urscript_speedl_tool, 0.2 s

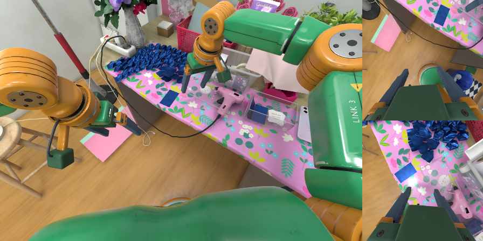R 42 374 364, -14 98 17, 92 6 38, 61. L -154 346 179, 9 97 21, 100 -9 -2, 77. Camera 452, 0 85 52, 100 0 0

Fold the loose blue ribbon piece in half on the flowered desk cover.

speedl(in_tool([0.040, -0.069, 0.014, 0.11, 0.09, -0.66]), a=5) # right
rq_move(60) # right
speedl(in_tool([-0.041, -0.199, -0.040, 0.20, -0.48, -0.33]), a=5) # left
rq_move(0) # left
